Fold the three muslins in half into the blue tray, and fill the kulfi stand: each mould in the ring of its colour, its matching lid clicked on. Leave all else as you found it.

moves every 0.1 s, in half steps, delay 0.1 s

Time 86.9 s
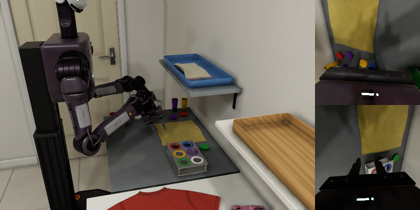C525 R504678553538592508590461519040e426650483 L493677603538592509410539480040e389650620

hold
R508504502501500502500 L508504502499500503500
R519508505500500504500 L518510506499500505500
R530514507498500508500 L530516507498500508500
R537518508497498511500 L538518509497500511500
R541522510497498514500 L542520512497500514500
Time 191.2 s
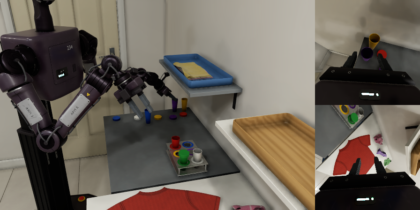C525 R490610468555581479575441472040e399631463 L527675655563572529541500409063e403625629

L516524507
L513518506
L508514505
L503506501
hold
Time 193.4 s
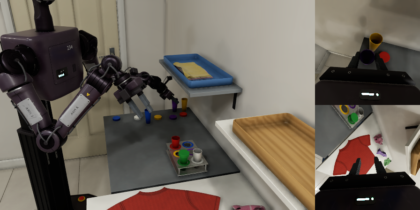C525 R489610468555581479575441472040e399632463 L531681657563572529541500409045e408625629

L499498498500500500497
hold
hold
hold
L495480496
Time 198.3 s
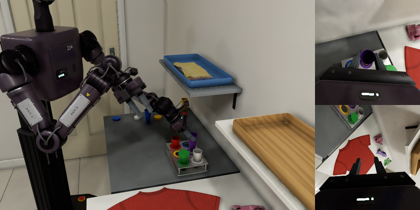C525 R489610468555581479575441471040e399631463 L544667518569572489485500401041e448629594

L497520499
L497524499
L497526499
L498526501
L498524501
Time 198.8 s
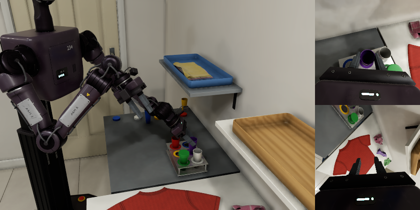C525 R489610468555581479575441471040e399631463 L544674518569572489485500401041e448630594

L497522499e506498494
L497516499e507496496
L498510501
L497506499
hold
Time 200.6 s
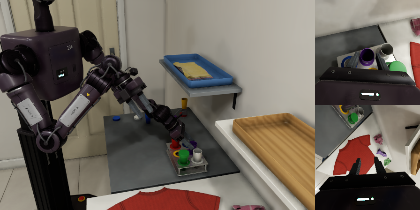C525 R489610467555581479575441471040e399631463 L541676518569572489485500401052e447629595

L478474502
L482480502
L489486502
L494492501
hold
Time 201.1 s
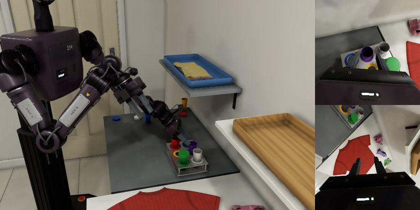C525 R489610468555581479575441471040e399631463 L537671519569572489485500401052e446630598

hold
hold
L494488513500498500500
L489476528
L483470548500496500500
L479470565500494500500
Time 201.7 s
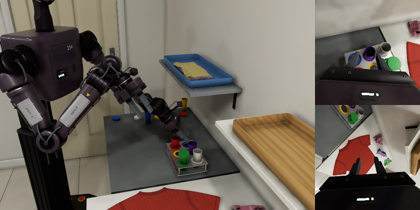C525 R489610467555581479575441471040e399631463 L536668523569572490486500401052e445630601

L477480577500492500500
L477494585501490502504
L477502589501490502500
L478502591500488500508
L477502589500488500500
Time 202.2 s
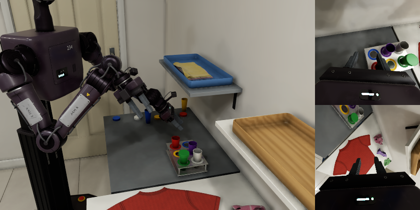C525 R489610468555581479576441471040e399631463 L530665546569572496494500400060e434630614

L477502589501488502503e453490543
L478504591501488502500
L480504590500488500500
L479504588500488500500
L480502590500488500500
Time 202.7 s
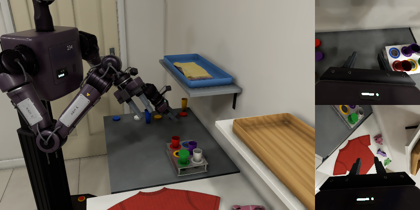C525 R489610468555581479576441472040e399631463 L525666571568573503505500400063e419627626

L483502590500488500500
L483504590500488500500
L488504592502486499500
L491504592502486499500
L495504592502488499500e474494504
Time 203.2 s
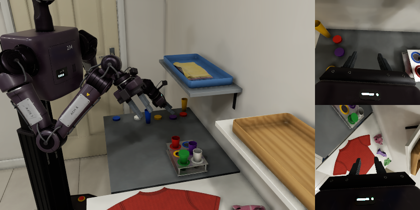C525 R489610468555581479575441471040e399631463 L521668596568573512517500401063e404625630

L497504591502488499500e480496503
L503504592502488499500e488498500
L504504591500486500500e495498499
L507504592500488500500e501498502
L512504589501490497500
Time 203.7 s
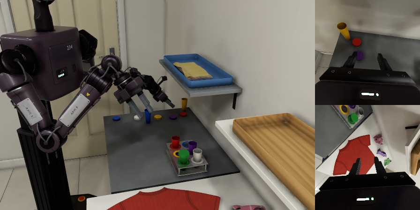C525 R489610468555581479575441471040e399631463 L522669622566573520528500404063e398624630

L517504588501490497500
L523502587500490500500
L536502579499492503500
L547502570499494505500
L549502557499496505500
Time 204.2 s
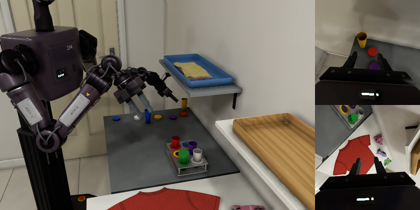C525 R489610468555581479575441472040e399631463 L530671645564573525536500407063e404624631

L542500542498496504500e559490508
L528498527499498503500
L517496516
L506498506
L498498501500500500500
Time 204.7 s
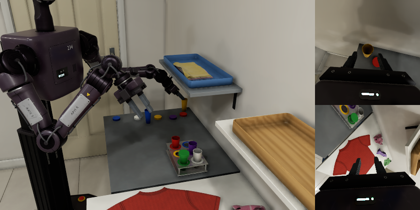C525 R489610468555581479575441472040e399632463 L539672654561575525538500407063e417622632

hold
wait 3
L498496497
hold
L498498497
hold
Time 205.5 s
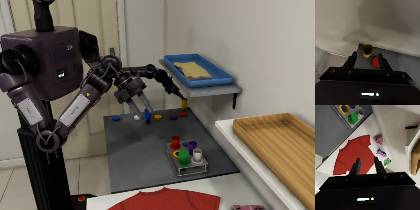C525 R489610468555581479575441472040e399632463 L539672654561575525538500407063e417622632

hold
L497496499
L500500500
L505506501
L510510505
L513514506
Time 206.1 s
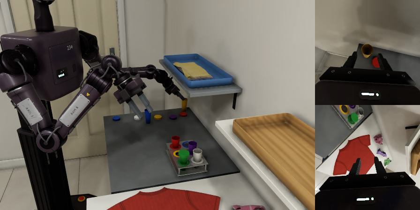C525 R489610468555581479575441472040e399632463 L540673654561575525538500407063e418622632

L515518505
L515516505
L515516505
L515516505
L512512504
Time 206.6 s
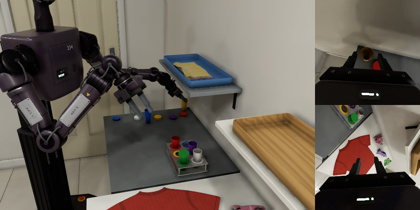C525 R490610468555581479575441472040e399632463 L544678656561575525538500407063e424622631

L508508505
L504506502
hold
hold
L496496498500500500497
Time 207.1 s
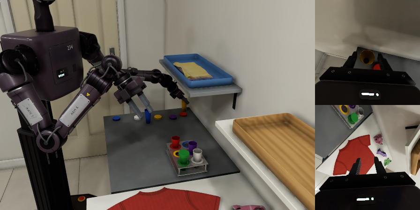C525 R489610468555581479575441472040e399632463 L547681657561575525538500407063e427621630

hold
hold
L499498498500500500497
hold
L497496499500500500497
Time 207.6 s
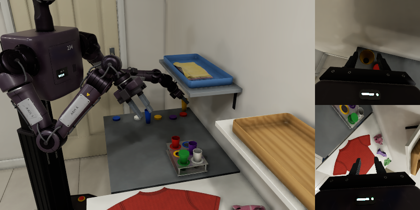C525 R489610468555581479576441472040e399632463 L547681657561576525538500407057e427621630

hold
L497496499500500500497
hold
L497498499502500499497
hold
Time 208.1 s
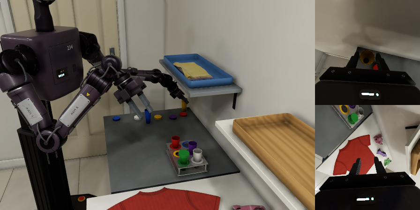C525 R489610468555581479575441472040e399632463 L547681657561576525538500407048e427621630

L496496498500500500497
hold
L497498499500500500497
hold
L499496498500500500497
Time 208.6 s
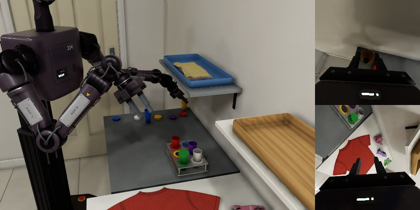C525 R489610468555581479575441472040e399632463 L547681657560576525538500407042e427621630

hold
hold
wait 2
L488482496
L477468489
L458468474499502498500
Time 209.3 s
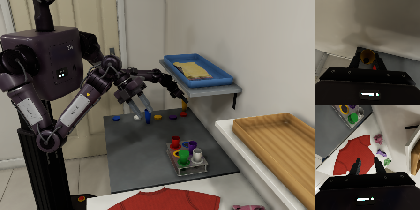C525 R490610468555581479576441472040e399632463 L547680657560576525538500407041e426621631

L446472458499504498500
L437478443500506500500
L438482433500508500500e439506500
L442486425500510500500
L451486420500512500500
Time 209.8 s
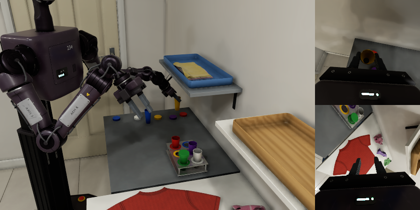C525 R489610468555581479575441471040e399632463 L533673644562575522534500406041e410624631

L458486413500512500500
L466484410500514500500
L471484407500514500500e484500496
L475488405500514500500e490500499
L478488406500516500500e496500498
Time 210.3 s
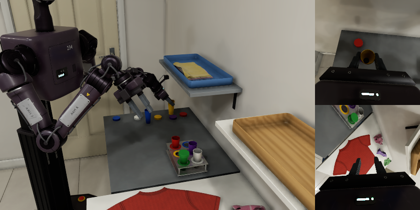C525 R489610468555581479575441471040e399631463 L522669621564575515522500403041e400625629

L478490406500518500500e501502497
L479490405500518500500e504502500
L478492406500518500500e510502501
L477492404500520500500e511500503
L473494406500524500500e511500503
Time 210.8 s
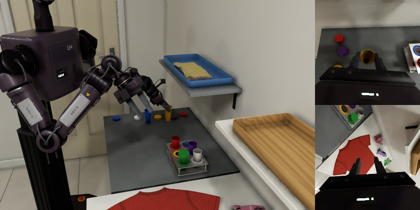C525 R489610468555581479575441472040e400632463 L517667595566575505506500400041e399625629

L472492405499526498500e513500502
L470494406499528498500e516502500
L472496405500530500500e523506495
L475494402498530501500e530512488
L482496401498530501500e535516481
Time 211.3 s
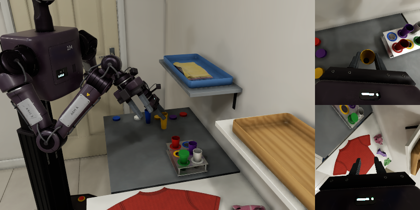C525 R489610468555581479575441472040e400632463 L510666569565575488482501402041e403625630

L489498401500528500500e539522472
L499498402500526500500e546526460
L506496403500522500500
L512498404500520500500
L513500406500518500500
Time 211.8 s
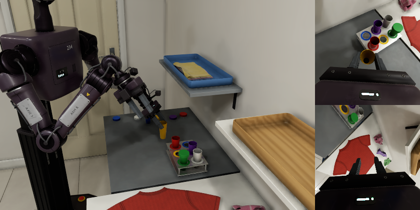C525 R489610468555581479575441472040e399631463 L509665542559576473458500409041e415630622

L513500406500516500500
L516498408499516498500
L528498419499518498500
L540500436500520500500
L551500464498516501500
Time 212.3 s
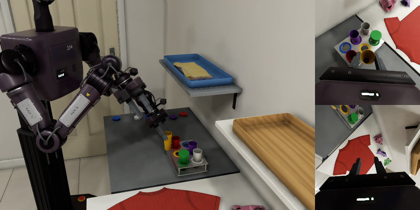C525 R489610467555581479575441471040e399631463 L514666517554575463444501417041e428635606

L553498491498510501500
L540498504
L525498506500502500500
L511498503
L503496501
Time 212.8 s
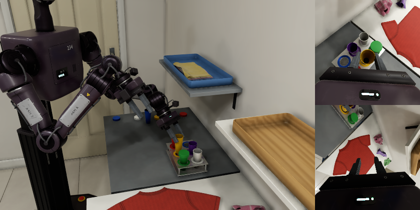C525 R490610468555581479575441471040e399631463 L526666513550576458436500423041e436635597

L497498499499500498500
hold
hold
hold
hold
L498498501
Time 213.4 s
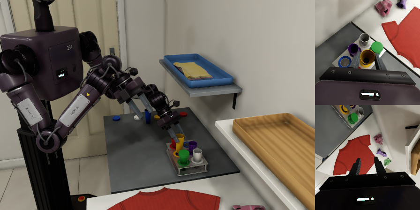C525 R489610468555581479575441471040e399631463 L527666513551575458436500423041e436635597

hold
L498498501
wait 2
L498504501
L498510501
L498516501
L498520501
L498522501
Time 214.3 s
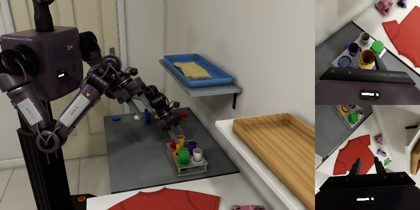C525 R489610468555581479575441471040e399631463 L527669513551575458436500423041e436635598

L498524501
L498526501
L497526502
L496522500
L497518499
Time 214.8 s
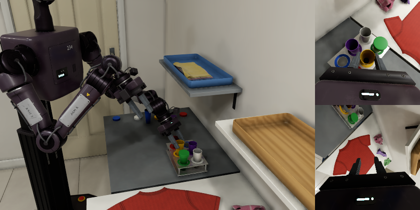C525 R489610468555581479575441471040e399631463 L527676514551575458436500423041e436635599

L497512499
L497506499
L497502499
hold
hold
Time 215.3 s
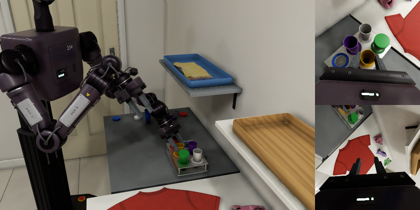C525 R489610468555581479575441471040e399631463 L527679514551575458436500423041e435635599

L497498499500500500510
hold
hold
hold
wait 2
L498494501
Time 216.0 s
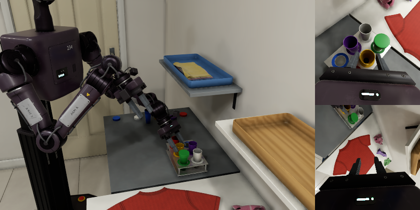C525 R489610468555581479575441471040e399631463 L527679514551575458436500423051e435635599

L497490502
L493482504
L490472506
L488466507
L488466507
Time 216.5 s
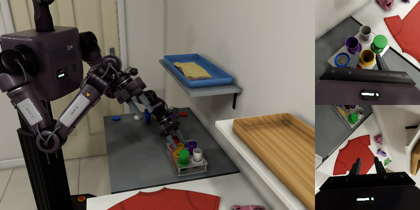C525 R489610468555581479575441471040e399631463 L526675515551575458436500423051e435635600

L490472506
L491478505
L495486503
hold
L497498499
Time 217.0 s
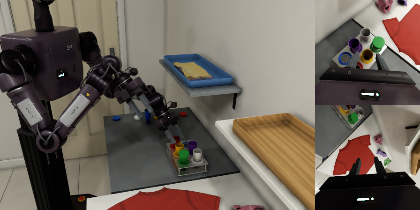C525 R489610468555581479575441471040e399631463 L524669516551575458436500423051e433635600

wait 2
L494492513500494500500
L487486529500488500500
L482480546500484500500
L478478563500480500503
L475484578503484501500e465496542
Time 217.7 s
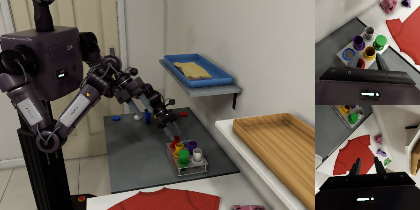C525 R489610467555581479575441471040e399631463 L522667522554575462442500418051e429635604

L474492584503490501507e462494545
L476496587501494502500e458492539
L476498587502496503505
L473498587
L472498585501498502500
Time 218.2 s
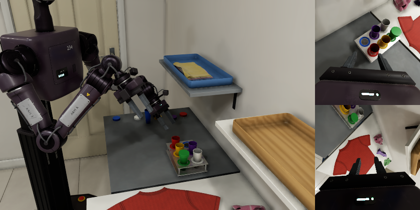C525 R489610468555581479575441472040e399631463 L516664545556577468451500413063e417633616

L473498587501498502500
L472498585501498502500
L468500583501496502500
L466500582
L464502583500496500500
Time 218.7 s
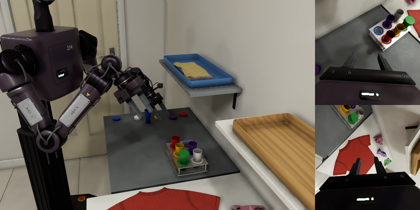C525 R489610468555581479576441472040e399631463 L508664569555578470453500412063e404628626

L461502582
L457504580
L456504578501498502500
L455506577503496501500
L453506576
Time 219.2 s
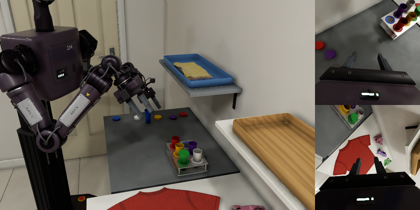C525 R489610468555581479575441472040e399631463 L498665591555578471454500411063e387620631

L451506577500498500500
L451508572
L456508562500498500500
L465506550e471496480
L474504535e483510475
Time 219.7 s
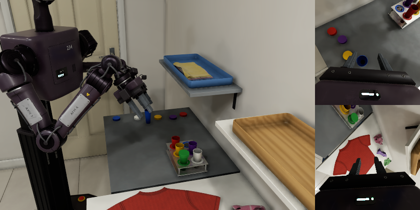C525 R489610468555581479575441472040e399631463 L485668612556578473456500410063e372612630

L482502520e491512482
L492500510e498508492
hold
hold
hold
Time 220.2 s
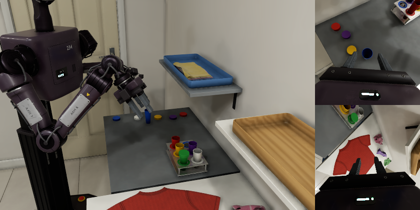C525 R490610468555581479576441471040e400631463 L482668617556578473456500410063e369614626

L501506497
L504514495
L506522494
L506524494
L507524496
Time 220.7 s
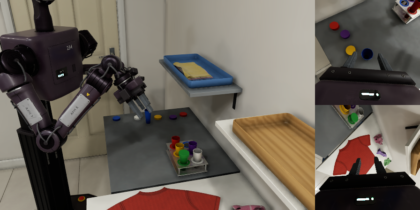C525 R489610468555581479575441472040e400631463 L483672616556578473456500410063e370615625

L507526496
L507526496
L506524494
L506518494
L502512496
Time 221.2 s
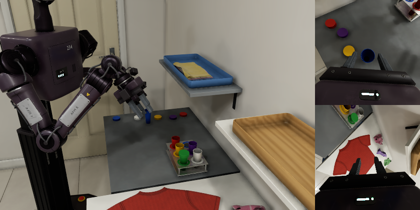C525 R489610468555581479575441472040e400631463 L486680615556578473456500410063e373618624

L500506500
hold
L499498498
L499498498500500500497
hold
L497498499
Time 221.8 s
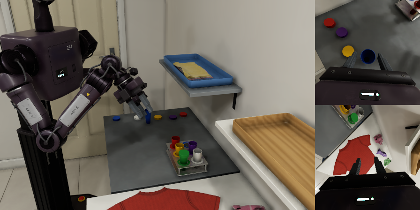C525 R489610468555581479575441472040e400631463 L486681615556578473456500410063e374619624

hold
L497498499500500500497
hold
L497498499500500500497
hold
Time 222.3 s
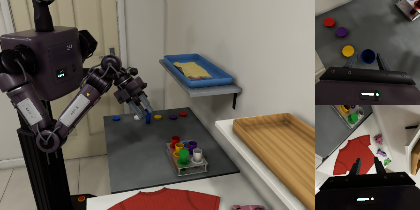C525 R489610468555581479575441472040e400631463 L486681615556578473456500410054e374619624

L497498499502500499497
hold
L498498497499500498497
hold
L497498499500500500497
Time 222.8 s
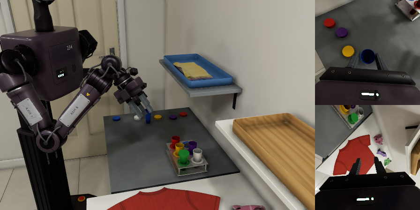C525 R489610468555581479575441472040e400631463 L486681615556578473456500410048e373619624

hold
L498498501500500500497
hold
L499498498500500500497
hold
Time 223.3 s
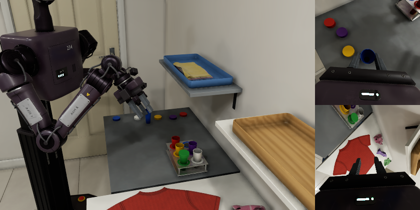C525 R489610468555581479575441472040e400631463 L486681615556578473456500410041e373619624

hold
hold
L500480496
L505464490
L519456474
L535456458
